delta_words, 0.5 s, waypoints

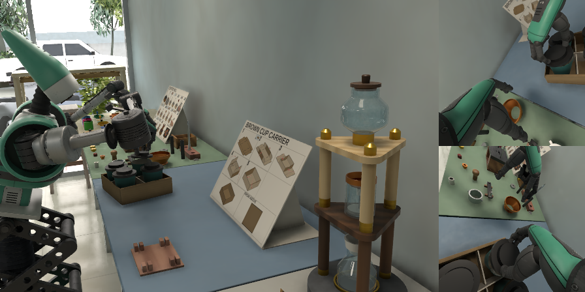R -317 422 1593, -5 99 -13, 29 14 95, 50, tips 15 12 125, 24 78 125, 6 78 126, -10 42 56, -22 42 51. L -356 393 1788, -1 100 0, -97 -1 26, 96, tips 15 9 124, 24 -102 126, 7 -103 125, -10 -40 66, -22 -39 59. Base. Camera 557, -1 25 97, 100 4 0

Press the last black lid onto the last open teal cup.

R down 12 near 2 tipaway 0 close 15t501512499i500494499m500494499r500500500l500500500 L close 1t500500500i500499500m500500500r500500500l501500499 B500500500
